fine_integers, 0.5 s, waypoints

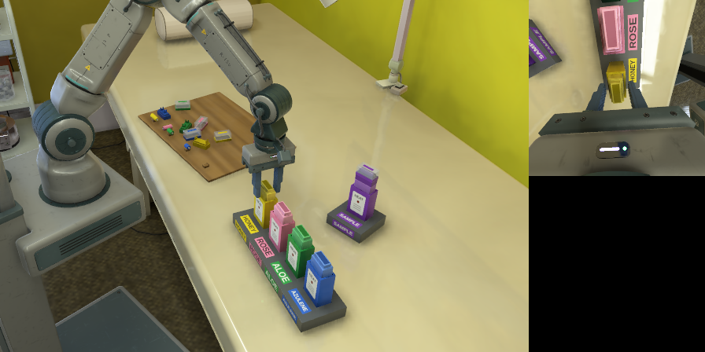R 354 -359 128, 0 -1 -100, -94 34 0, 40. Base. Camera -377 -1025 886, 59 55 -59, 70 -71 4
35443,-35899,12795,18001,-25706,127,4015,0,0,0

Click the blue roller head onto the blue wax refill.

35972,-33358,16914,18002,-25706,134,4015,-2,0,-1
